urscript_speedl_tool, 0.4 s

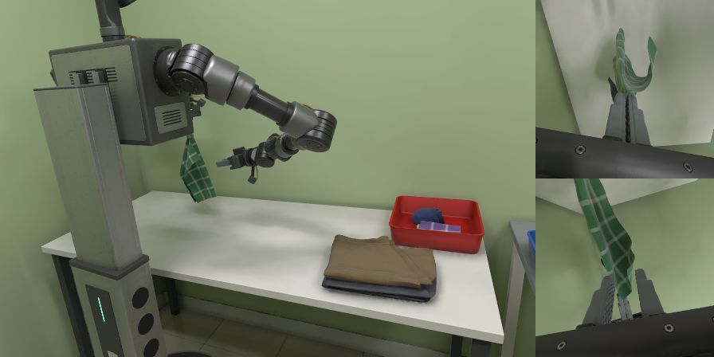R -208 362 1408, -85 20 48, -49 0 -87, 27. L -347 265 1531, 0 100 -1, -67 0 -74, 2. Base. Camera 636, -2 30 95, 100 8 0

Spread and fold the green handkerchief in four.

speedl(in_tool([-0.005, 0.003, 0.002, -0.02, 0.08, 0.00]), a=5) # right
rq_move(192) # right
speedl(in_tool([-0.002, -0.007, 0.000, 0.00, 0.00, -0.67]), a=5) # left
rq_move(243) # left
set_base([0.000, 0.000, 0.000])
